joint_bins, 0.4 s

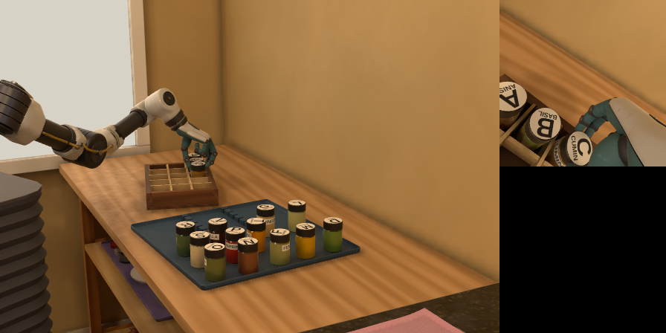R joints 62 -15 48 -37 -80 50, 711 -150 89, 0 0 -100, 76 -65 0, 39, tips 15 18 124, 24 72 125, 6 72 125, -10 43 56, -22 42 51. Torso joints 251. Base. Camera -818 -1530 637, 76 59 -26, 61 -79 -1

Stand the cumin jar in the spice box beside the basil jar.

127 128 128 128 129 128 64 128 122 130 129 132 129 128 130 129 128 128 128 128 128 128 128 128 128 128
